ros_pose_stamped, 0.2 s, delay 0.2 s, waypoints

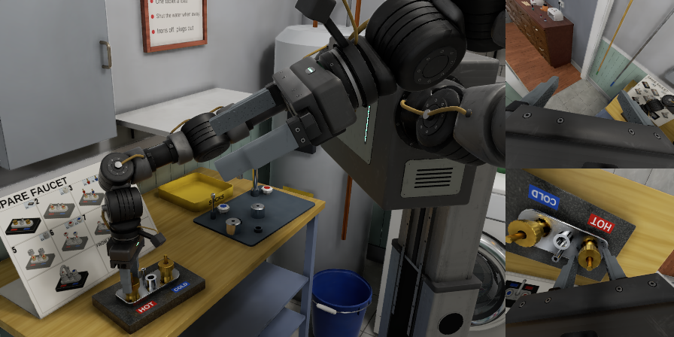R 608 -120 76, -1 0 -100, 26 96 0, 47. L 449 419 607, 87 -7 -48, -6 -100 4, 110. Base. Camera 509 860 758, -18 -91 -37, -98 19 2
right_pose: {position: {x: 0.6079, y: -0.1205, z: 0.0757}, orientation: {x: -0.133, y: -0.991, z: 0.002, w: 0.003}}
right_gripper: {position: 0.0465}
left_pose: {position: {x: 0.4487, y: 0.4190, z: 0.6073}, orientation: {x: 0.861, y: -0.018, z: 0.507, w: 0.032}}
left_gripper: {position: 0.1100}
base: {forward: 0.0000, left: 0.0000, turn_left: 0.000}

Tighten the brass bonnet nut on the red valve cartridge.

right_pose: {position: {x: 0.6076, y: -0.1205, z: 0.0755}, orientation: {x: -0.136, y: -0.991, z: -0.002, w: 0.002}}
right_gripper: {position: 0.0295}
left_pose: {position: {x: 0.4486, y: 0.4188, z: 0.6075}, orientation: {x: 0.861, y: -0.018, z: 0.508, w: 0.032}}
base: {forward: 0.0003, left: 0.0000, turn_left: 0.000}
